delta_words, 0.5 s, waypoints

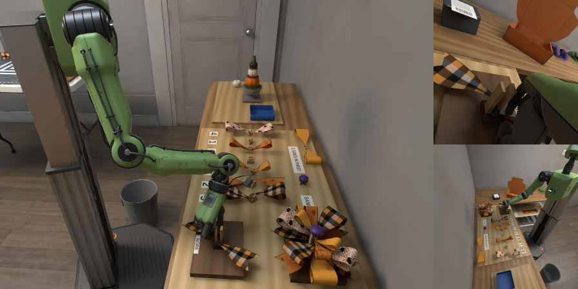R -12 734 635, 6 100 -5, -59 -1 -81, 5, tips 18 32 107, 18 60 108, 6 44 67, -10 41 60. Base. Camera 1593, 0 54 84, 100 0 0

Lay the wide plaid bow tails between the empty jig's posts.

R down 9 tipaway 0 close 5t500503498i500496499m500500500r500500500 B500500500
